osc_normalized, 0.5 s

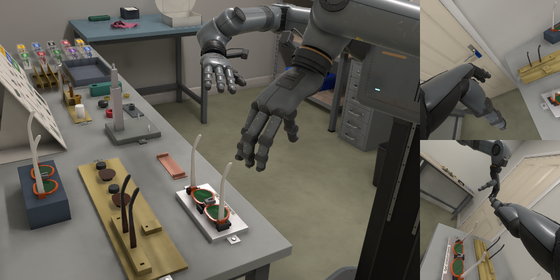R 454 -293 246, 36 36 -86, 49 72 50, 26, tips 58 104 74, 33 140 100, 6 153 102, -22 144 97. L 582 -19 292, 0 0 -100, -100 0 0, 96, tips 17 13 122, 29 -106 123, 6 -107 125, -18 -107 121. Camera 1063 381 618, -58 -67 -46, -76 64 2

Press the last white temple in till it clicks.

done
